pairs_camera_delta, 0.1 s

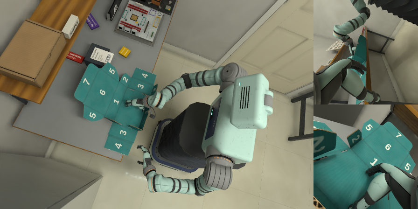R -128 19 1169, -24 34 91, -94 -31 -13, 81, tips 13 -11 102, 18 89 104, 3 90 105. L -94 274 1096, -60 0 80, -5 100 -3, 65, tips 12 -1 105, 18 -78 105, 3 -78 105. Base. Camera 1961, 19 -29 -94

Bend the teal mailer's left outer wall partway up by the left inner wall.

R: position x=-3 y=+2 z=+10 rotation rx=+0.0 ry=-0.3 rz=+0.1 grip=-8 thumb thumb_x=+2 thumb_y=+5 thumb_z=+1 index index_x=+0 index_y=+0 index_z=+1 middle middle_x=+0 middle_y=-2 middle_z=+1 | L: position x=-7 y=+4 z=+18 rotation rx=+0.0 ry=+0.1 rz=+0.0 grip=+1 thumb thumb_x=+0 thumb_y=-1 thumb_z=+0 index index_x=-1 index_y=+0 index_z=+0 middle middle_x=+0 middle_y=+1 middle_z=+0 | base forward=+0 left=+0 turn_left=+0.0
